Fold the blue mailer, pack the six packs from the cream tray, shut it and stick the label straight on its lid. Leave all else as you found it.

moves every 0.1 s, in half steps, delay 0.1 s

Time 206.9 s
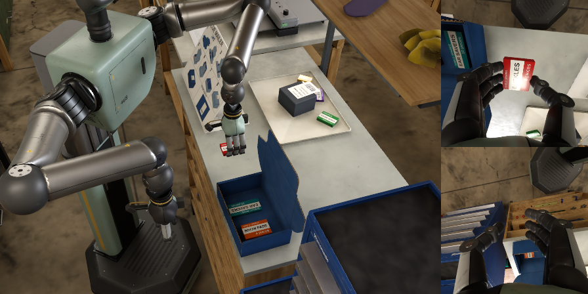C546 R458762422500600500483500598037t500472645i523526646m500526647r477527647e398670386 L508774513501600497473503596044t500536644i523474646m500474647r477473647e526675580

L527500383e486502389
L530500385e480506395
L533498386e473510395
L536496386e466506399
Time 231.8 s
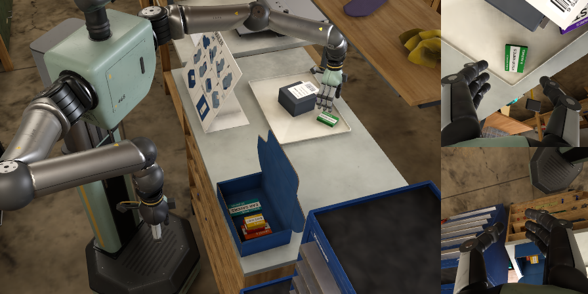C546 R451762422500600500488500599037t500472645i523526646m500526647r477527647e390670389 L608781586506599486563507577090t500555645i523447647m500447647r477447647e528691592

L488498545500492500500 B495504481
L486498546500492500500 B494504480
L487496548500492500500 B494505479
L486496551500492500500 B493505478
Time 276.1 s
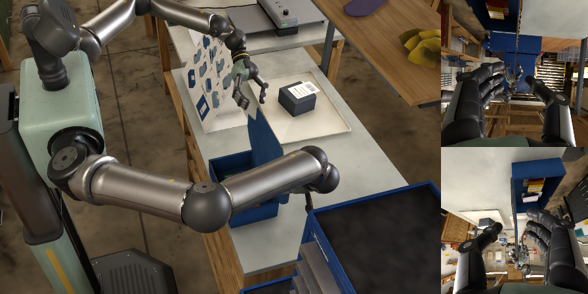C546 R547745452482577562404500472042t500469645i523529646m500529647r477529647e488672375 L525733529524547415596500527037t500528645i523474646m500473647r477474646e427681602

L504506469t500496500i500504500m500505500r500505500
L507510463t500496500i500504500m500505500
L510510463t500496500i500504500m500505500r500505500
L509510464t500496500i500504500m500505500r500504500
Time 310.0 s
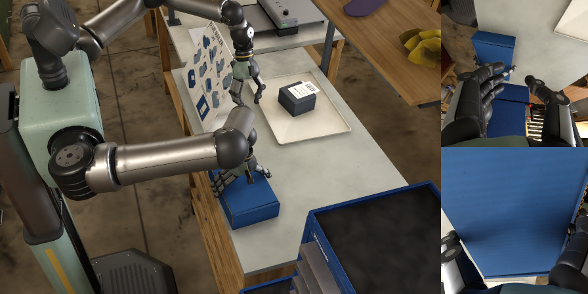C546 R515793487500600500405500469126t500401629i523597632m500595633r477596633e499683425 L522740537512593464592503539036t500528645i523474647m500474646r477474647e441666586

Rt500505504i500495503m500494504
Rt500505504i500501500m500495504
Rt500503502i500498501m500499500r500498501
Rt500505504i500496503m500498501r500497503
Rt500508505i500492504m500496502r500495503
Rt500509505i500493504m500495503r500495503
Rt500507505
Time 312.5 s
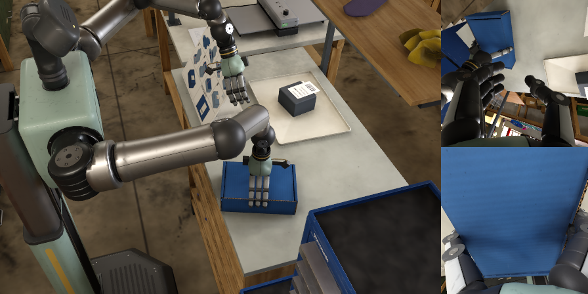C546 R530792488500600500498500400126t500406632i523593634m500591636r477595633e498681431 L516736539530588464521531593036t500528645i523474647m500474646r477474647e429674599

R517500497502434499500e499512510 L490494499492460510500
R512502497502434499500e500508507 L490492499491460508500
R508500498502438499500e501512502 L488494500491462508500
R503500498502440499500e500508504 L490490499491462508500
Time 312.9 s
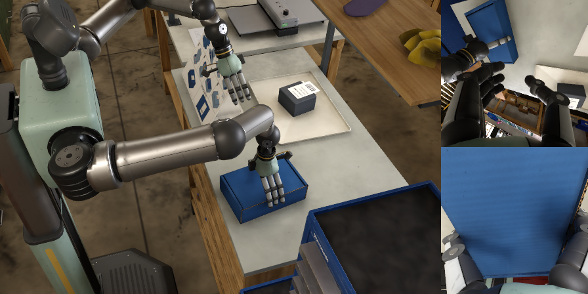C546 R534792487500600500545499411126t500406632i523593634m500591636r477595633e498682432 L514735540535588467491538592036t500528645i523474647m500474646r477474647e426675601

R501502497500444500500 L488494500492460510500
R499502498501448502500i500493504m500495503 L490494499492460510500
R497500499501454502500 L490494499491462508500
R496500498500458500500 L490492499491460508500
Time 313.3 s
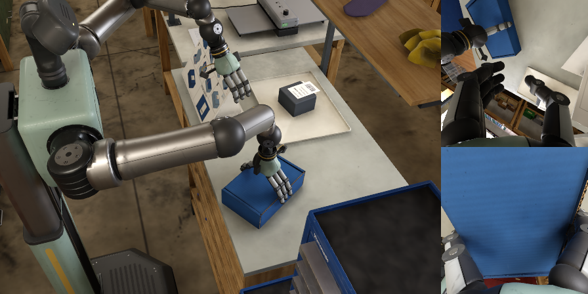C546 R534792487500600500576500435126t500406632i523593634m500591636r477595633e498682433 L512734540538588473462542583036t500528645i523474647m500474646r477474647e425675602

R496500498502464499500 L488492500491460508500
R498500497503474501500 L490492499492462510500
R498500497501488502500 L490494499492462510500
L490494499491460508500e503486493
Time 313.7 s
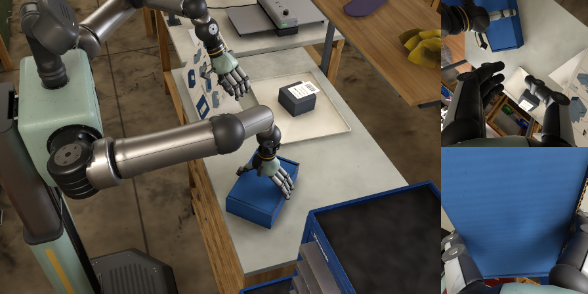C546 R534792488500600500589500454126t500406632i523593634m500590636r477595633e498680434 L510733541540589478438544565036t500528645i523474647m500474646r477474647e424675602

L489494497491460508500e500476493
L490492499491462508500e504478491
L492492498492462510500e505474490
L492494498493468507500e504472488
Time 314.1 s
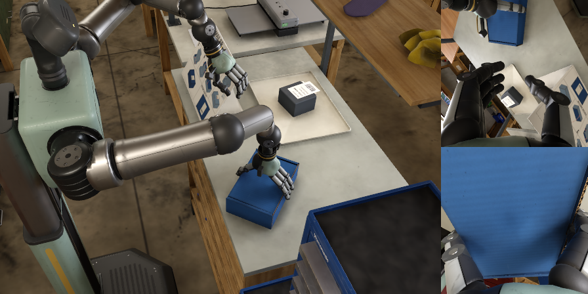C546 R534792487500600500589499454126t500405632i523593634m500590636r477595633e498680434 L508732542541590484419544540036t500528645i523474647m500474646r477474647e424671601

L494496499498484504500
hold
L499498498500500500500
hold
Rt500504503i500496503m500497502r500499501
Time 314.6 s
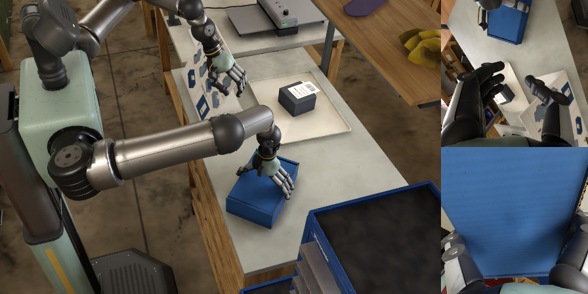C546 R534792488500600500589499454126t500405632i523593634m500590636r477595633e498680434 L508731542540591486414542529036t500528645i523474647m500474646r477474647e424667600

Rt500501500i500499500m500499500r500499500
Rt500499500i500501500m500501500r500501500
Rt500499499m500501499r500501499
Rt500499499i500502499m500501499r500502499
Rt500499499m500501499r500502499
Rt500495495i500505497m500505497r500506496
Rt500494494i500507495m500509495
Ri500508495m500509495
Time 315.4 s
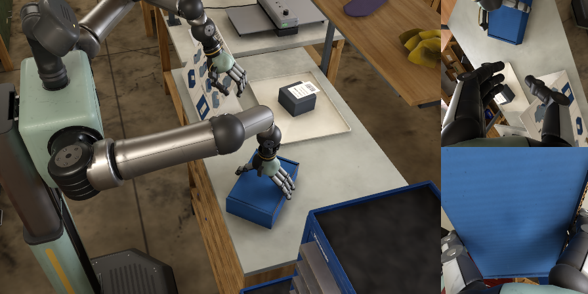C546 R534793488500600500589500454126t500402629i523598631m500594633r477600630e498680434 L508731542540591486414542530036t500528645i523474647m500474646r477474647e424667600

Rt500497497i500504497m500506496
Ri500501499
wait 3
R498486497
R498460497
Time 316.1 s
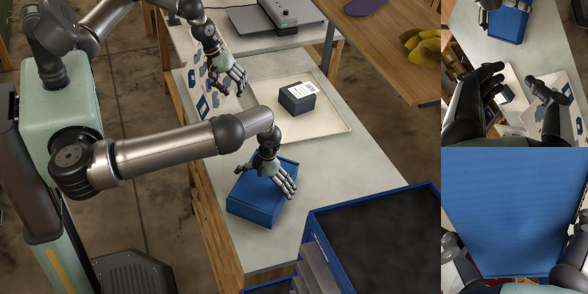C546 R534793487500600500589500454126t500398625i523601629m500602629r477601629e498680434 L508731542540591486414542530036t500528645i523474647m500474646r477474647e424667600

R498440497503502501500
R499434491504508502500
R500436481512520509500
R503436470525538518500
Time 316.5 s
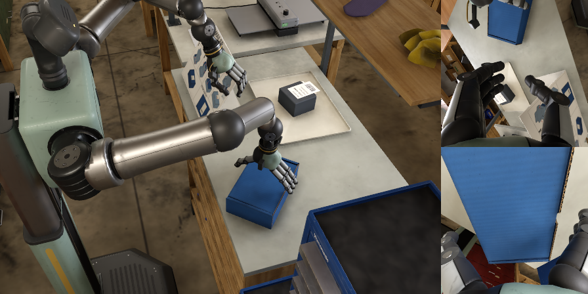C546 R534782487499600501588501452126t500398625i523601629m500602629r477601629e497673430 L508731542540591486414542530036t500528645i523474647m500474646r477474647e424667600

R506438461532550525500
R506440456535554526500
R503440456535556526500
R502440457535554526500
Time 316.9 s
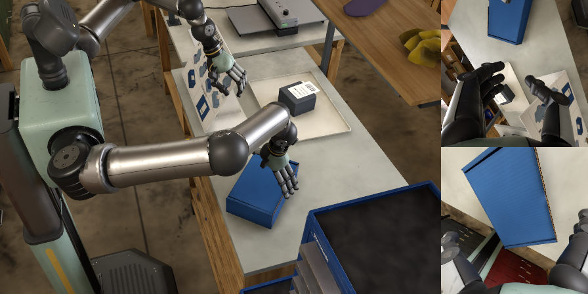C546 R535769480489596525565526429126t500398625i523601629m500602629r477601629e498672407 L508731542540591486414542530036t500528645i523474647m500474646r477474647e424667600

R501440460536554527500
R502440461537554526500
R501452467529544520500
R500474481513522510500
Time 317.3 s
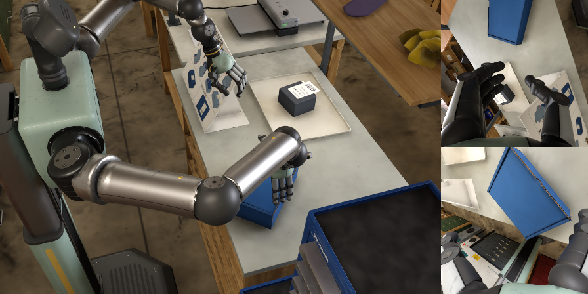C546 R536756472487583554524556421126t500398625i523601629m500602629r477601629e492678380 L508731542540591486414542530036t500528645i523474647m500474646r477474647e424667600

hold
R499500506500500500500
R498500504
hold
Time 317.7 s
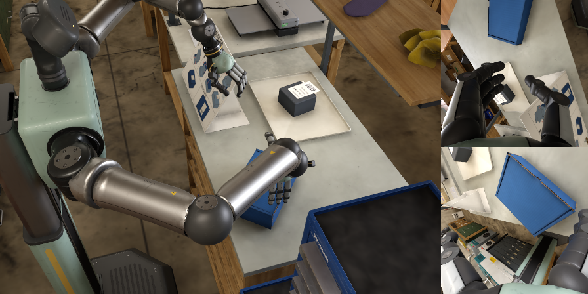C546 R536753470489579560514561422126t500398625i523601629m500602629r477601629e489680374 L508731541540591486414542530036t500528645i523474647m500474646r477474647e424667600

hold
hold
B500505495
B501513487
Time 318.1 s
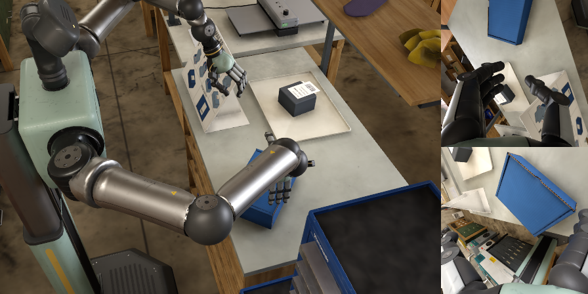C546 R536752470489579560514561422126t500398625i523601629m500602629r477601629e489680374 L508731541540591486414542530036t500528645i523474647m500474646r477474647e424667600

B503524476
B505534466
B506543457
B507551449
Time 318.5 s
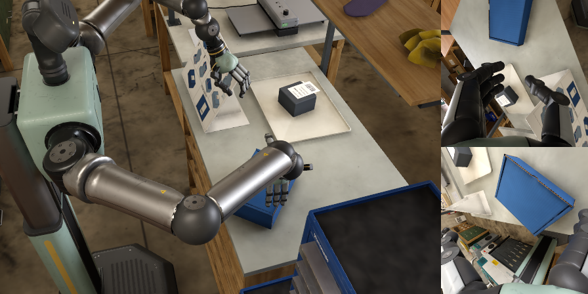C546 R535753468493579561509562422126t500398625i523601629m500602629r477601629e481680376 L511731541539591484417542535036t500528645i523474647m500474646r477474647e432667606

B508557442
B510561438
B511565434
B511566432
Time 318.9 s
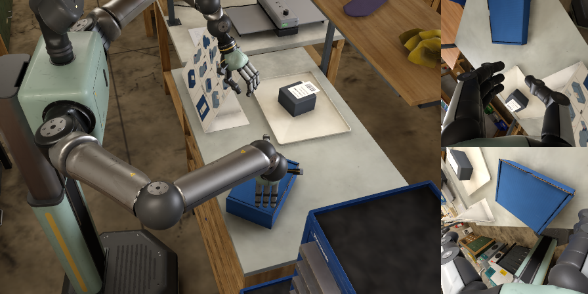C546 R530752467504579561495561421126t500398625i523601629m500602629r477601629e462680385 L519731543536591477424542549036t500528645i523474647m500474646r477474647e452667620

B510566433
B510565435
B510562437
B509557441
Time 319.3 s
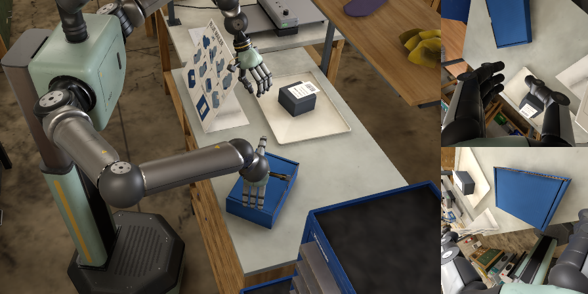C546 R525753466516579559480561424126t500398625i523601629m500602629r477601629e441680399 L529731543530591470435542563036t500528645i523474647m500474646r477474647e479667631

B507550448
B506543457
B505534466
B503524475
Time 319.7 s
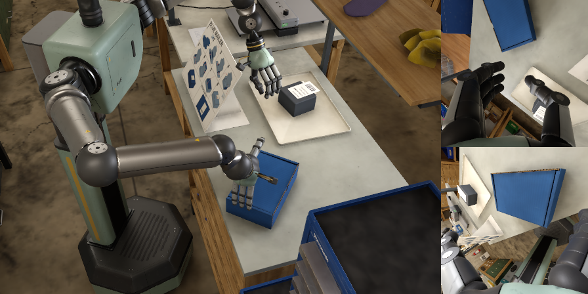C546 R521752466525579556468561428126t500398625i523601629m500602629r477601629e427680412 L537731541525591466446542573036t500528645i523474647m500474646r477474647e501667636

B501513486
hold
hold
hold
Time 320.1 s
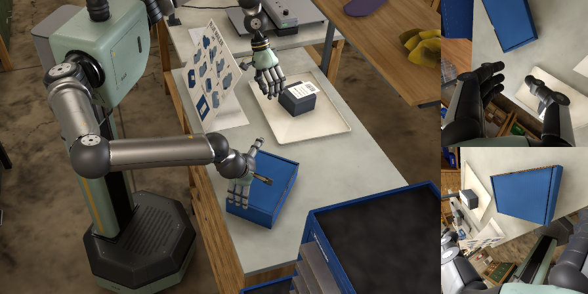C546 R519752466528579554464561429126t500398625i523601629m500602629r477601629e423680417 L539731540524591465450542575036t500528645i523474647m500474646r477474647e508667636

hold
hold
hold
hold
